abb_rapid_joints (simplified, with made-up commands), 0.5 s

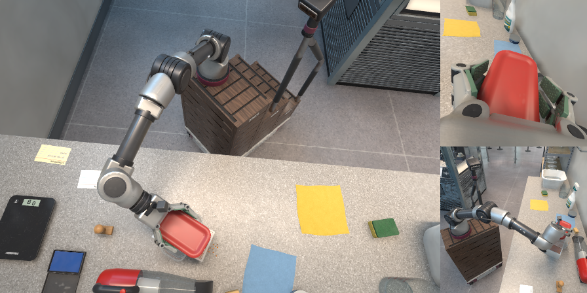R joints -26 56 48 -121 -75 -99, 871 485 208, -25 80 -54, 95 31 1, 97. Camera 855 558 971, -31 -26 -92, -75 65 7
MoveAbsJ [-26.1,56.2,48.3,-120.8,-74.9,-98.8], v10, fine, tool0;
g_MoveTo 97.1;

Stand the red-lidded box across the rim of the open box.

MoveAbsJ [-25.6,60.6,41.8,-121.5,-78.2,-98.0], v60, fine, tool0;
g_MoveTo 94.3;
